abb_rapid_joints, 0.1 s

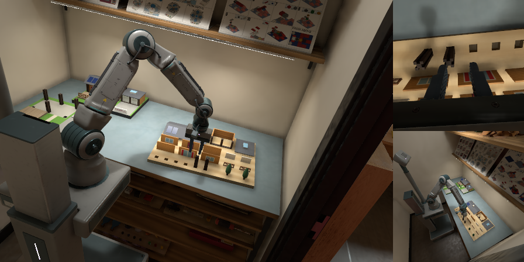R joints 18 33 -37 112 28 45 -76, 380 -338 108, 0 1 -100, -9 100 1, 33. Torso joints 546. Base. Camera -572 -521 854, 82 17 -55, 29 -94 15
MoveAbsJ [17.9,32.9,-36.5,111.7,27.6,44.8,-75.7], vmax, fine, tool0;
g_MoveTo 32.6;
Set_torso [546.3];
Set_base [0.0,0.0,0.0];

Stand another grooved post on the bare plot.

MoveAbsJ [19.9,34.3,-35.9,110.0,28.1,44.9,-76.9], vmax, fine, tool0;
Set_base [-0.1,0.0,0.0];
